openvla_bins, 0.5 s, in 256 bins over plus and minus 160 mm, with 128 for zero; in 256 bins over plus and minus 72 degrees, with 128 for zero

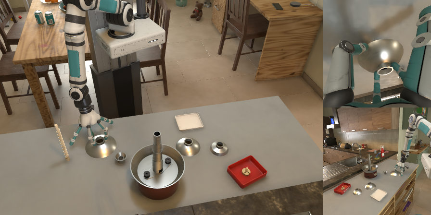R -321 146 1428, 20 86 46, 60 26 -75, 80, tips 0 -47 147, 113 -37 129, 29 39 147, -29 38 147, -112 -37 129. Base. Camera 1096, 0 -74 -67

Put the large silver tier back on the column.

128 116 119 128 128 128 103 128 128 128 128 128 128 126 127 127 129 128 127 128 128 128 128 128 128
